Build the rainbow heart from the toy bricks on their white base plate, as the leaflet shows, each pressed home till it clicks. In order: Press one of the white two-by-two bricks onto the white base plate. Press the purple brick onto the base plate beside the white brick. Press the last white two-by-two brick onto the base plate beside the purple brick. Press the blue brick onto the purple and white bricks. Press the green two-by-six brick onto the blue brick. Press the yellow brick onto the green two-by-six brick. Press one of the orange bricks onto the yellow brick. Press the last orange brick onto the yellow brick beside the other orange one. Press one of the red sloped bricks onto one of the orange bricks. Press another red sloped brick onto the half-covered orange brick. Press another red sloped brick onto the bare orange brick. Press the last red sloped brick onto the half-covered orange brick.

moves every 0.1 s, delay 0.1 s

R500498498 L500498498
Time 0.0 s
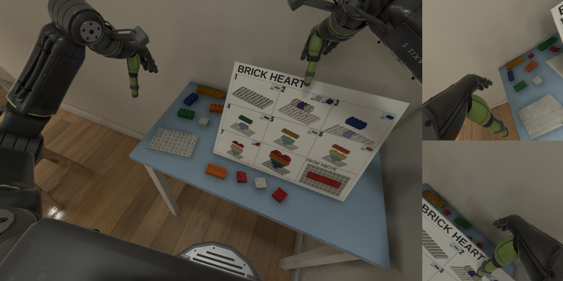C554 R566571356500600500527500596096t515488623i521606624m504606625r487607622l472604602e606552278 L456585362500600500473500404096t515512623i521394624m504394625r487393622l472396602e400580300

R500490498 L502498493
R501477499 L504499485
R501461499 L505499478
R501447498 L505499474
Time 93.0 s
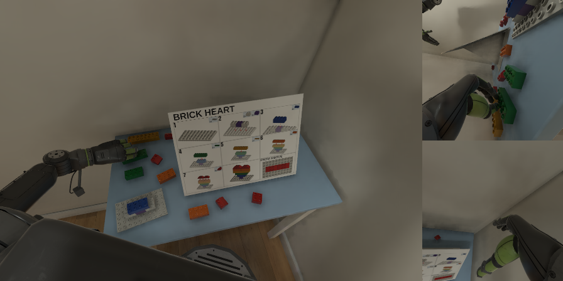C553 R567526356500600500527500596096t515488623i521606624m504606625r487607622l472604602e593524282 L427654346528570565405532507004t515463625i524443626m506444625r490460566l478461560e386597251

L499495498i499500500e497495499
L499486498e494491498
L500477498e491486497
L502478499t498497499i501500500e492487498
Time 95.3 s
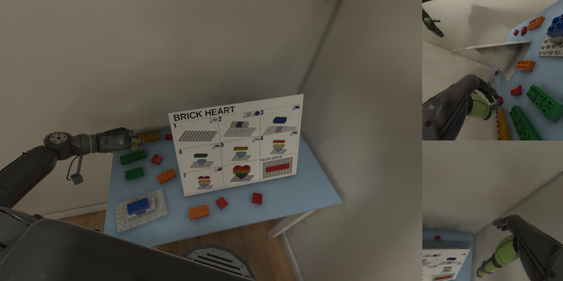C554 R567526356500600500527500596096t515488623i521606624m504606625r487607622l472604602e593524282 L438642344534583545407538499006t515464624i524443626m506444625r490460566l478461560e383593255

L516489499487499499500e502501512
L516488499486498500500e502500513
L516487500485496501500e503500513
L515486500485495501500e503500514
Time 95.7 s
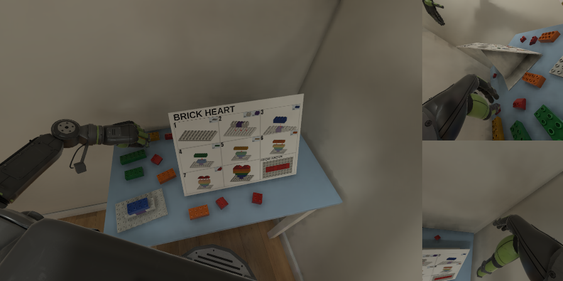C554 R567526356500600500527500596096t515488623i521606624m504606625r487607622l472604602e593524282 L445638344532591528408536488006t515464624i524443626m506444625r490460566l478461560e384593260

L514485500486494502500e503499514
L513485501486492503500e503499514
L512484503486490503500e503498515
L512483504486489503500e503497516
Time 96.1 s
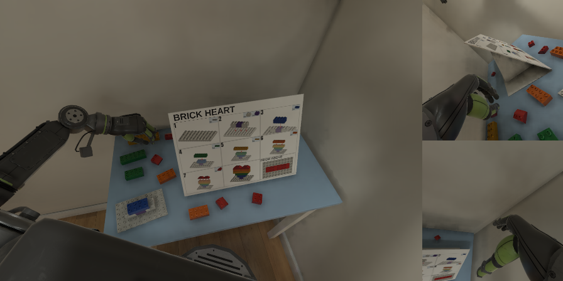C554 R567526356500600500527500596096t515488623i521606624m504606625r487607622l472604602e593524281 L450632344526596511409528470006t515464624i524443626m506444625r490460566l478461560e385592266

L511481504487487504500e503496516
L510480506488485504500e503496515
L508480507489483503500e503496514
L507479508491481502500e503495514
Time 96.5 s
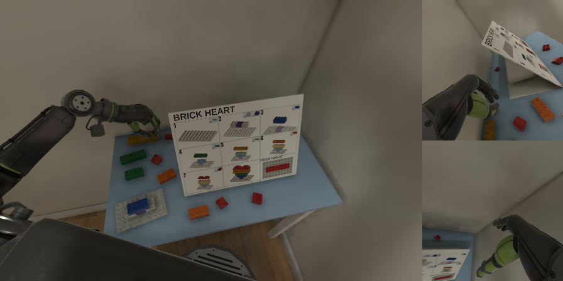C554 R567526355500600500527500596096t515488623i521606624m504606625r487607622l472604602e593524281 L454624347519598497417515447006t515464624i524443626m506444625r490460566l478461560e386590273

L507477509492480502500e502495513
L507476510493479501500
L506475511495478500500
L505475511497478499500e502493512
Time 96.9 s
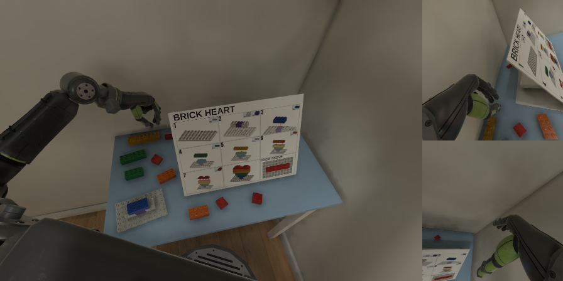C554 R567526355500600500527500596096t515488623i521606624m504606625r487607622l472604602e593524281 L456614352519598493438506422006t515464624i524443626m506444625r490460566l478461560e388587278

L504473512498477498500e502492512
L504472512499477496500e502492512
L503472512501478495500e502493510
L503472512502478494500e502493510
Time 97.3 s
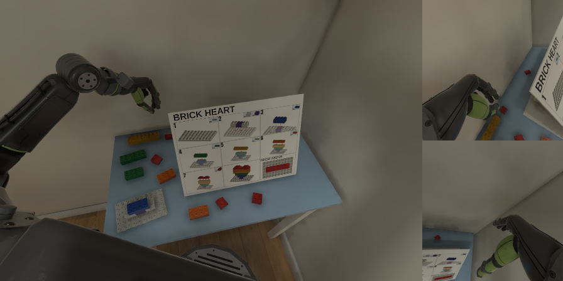C554 R567526355500600500527500596096t515488623i521606624m504606625r487607622l472604602e593524281 L458603358525597499468507406006t515464624i524443626m506444625r490460566l478461560e388583283

L502471511503479493500e502493509
L502471510504480492500e502494508
L502472509505482492500e502494508
L501473508505483491500e502494507
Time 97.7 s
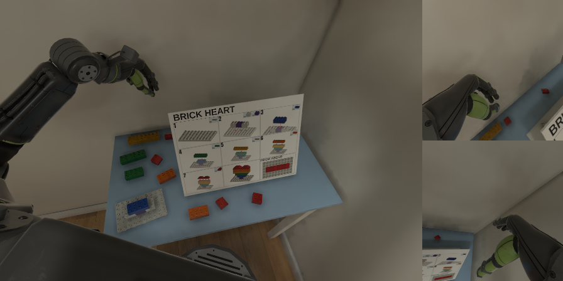C554 R567526355500600500527500596096t515488623i521606624m504606625r487607622l472604602e593524281 L459591364534593513499515401006t515464624i524443626m506444625r490460566l478461560e389580286

L500474507505485491500e502494506
L500475506505487491500e502495506
L500477505505488492500e502496506
L501479504505489493500e501496505
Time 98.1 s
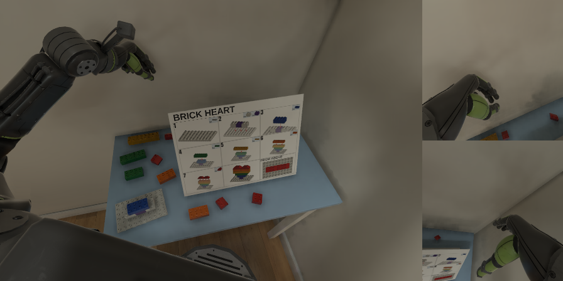C554 R567526355500600500527500596096t515488623i521606624m504606625r487607622l472604602e593524281 L459580368542586528522520405006t515464624i524443626m506444625r490460566l478461560e389577289

L501482502504491493500e501496504
L500485501504493494500e501497503
L500488501503495496500e500498502
L500491500502497497500
